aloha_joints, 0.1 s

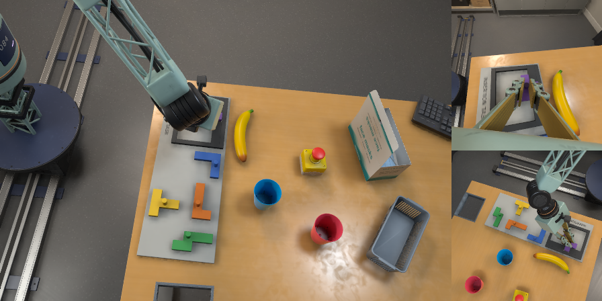R joints 29 56 81 40 58 51, 883 -263 61, 16 54 -83, 96 -29 0, 14. Torso joints 150. Camera 892 -927 1057, 4 47 -88, 100 6 8
[0.509, 0.974, 1.422, 0.701, 1.020, 0.892, 0.08, 0.150]

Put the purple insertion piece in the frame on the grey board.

[0.509, 0.979, 1.423, 0.703, 1.014, 0.888, 0.00, 0.150]
